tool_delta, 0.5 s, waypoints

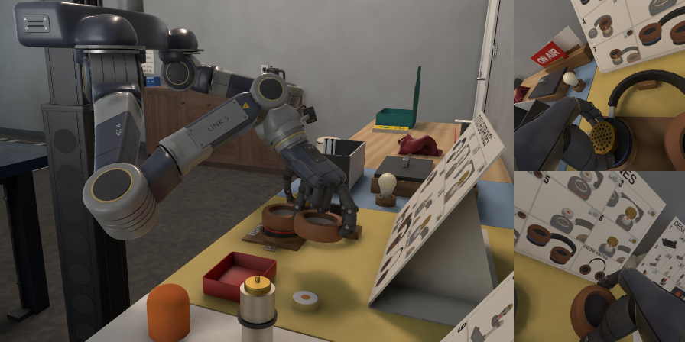R 116 277 710, 0 100 0, 78 0 -62, 84, tips 15 -4 125, 23 96 127, 6 93 126, -10 43 56, -22 42 51. L 114 321 986, 0 100 -1, -98 0 -19, 50, tips 14 -14 125, 24 -78 126, 6 -78 125, -10 -42 56, -22 -42 52. Base. Camera 373, 0 26 97, 100 -1 0

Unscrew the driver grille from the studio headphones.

R501499500500500500485t503543500i498482502m501478496r500499500l500500500 L500500500500500500510t501504500i500494500m500495500r500502507l500502505 B500500500
